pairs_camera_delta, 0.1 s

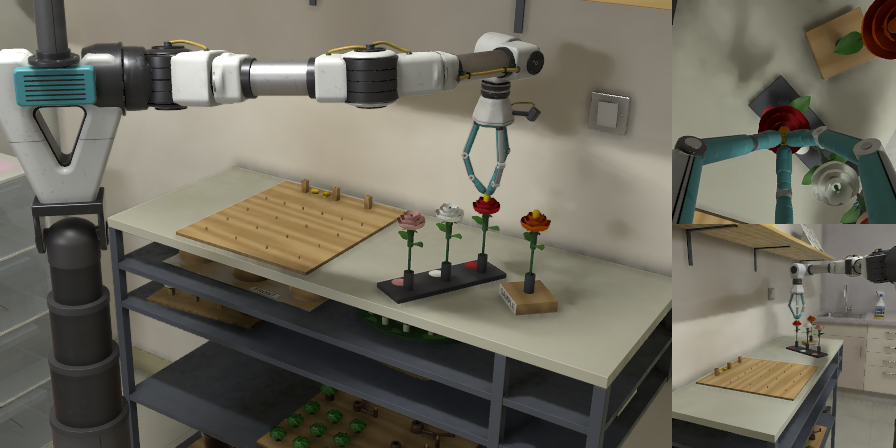R 323 -76 2050, -1 92 39, -69 27 -67, 5, tips 0 -10 199, 7 4 199, -7 4 199. Base. Camera 927, 1 -92 -39

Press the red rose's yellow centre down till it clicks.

position x=+0 y=+0 z=+0 grip=-5 thumb thumb_x=+0 thumb_y=+5 thumb_z=-2 index index_x=-7 index_y=-4 index_z=-3 middle middle_x=+7 middle_y=-4 middle_z=-3 | base forward=+0 left=+0 turn_left=+0.0
